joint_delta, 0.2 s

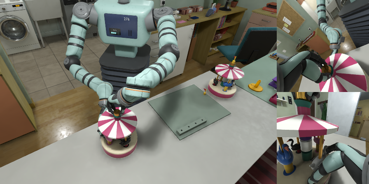R joints 45 13 -61 78 8 -62 137, 547 63 55, 33 59 -74, 91 -41 9, 81, tips 15 -8 102, 18 89 104, 4 89 105. L joints 76 27 -42 41 135 -112 -45, 574 108 217, 0 -1 -100, 29 96 -1, 20, tips 13 -22 104, 20 -55 106, 5 -55 105. Torso joints 321. Base. Camera 1002 263 711, -75 -12 -65, -18 98 2

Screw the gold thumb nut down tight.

R501498498489505510498489t497502500i500500500m497492502 L534462501408524432438486t501488497i499507498m500504499 B500500500
